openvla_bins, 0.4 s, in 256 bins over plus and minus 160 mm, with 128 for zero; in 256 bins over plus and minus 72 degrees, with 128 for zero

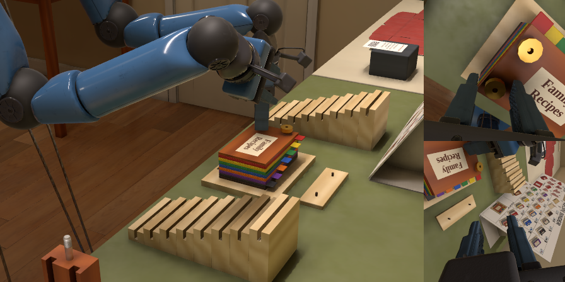R 104 -94 1115, 46 22 86, 31 -95 7, 33. L 106 -46 1375, 1 90 44, -5 44 -90, 42. Base. Camera 1476, -1 -90 -44

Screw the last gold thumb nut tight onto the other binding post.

128 128 128 128 128 128 109 128 122 125 128 128 128 137 128 128 128
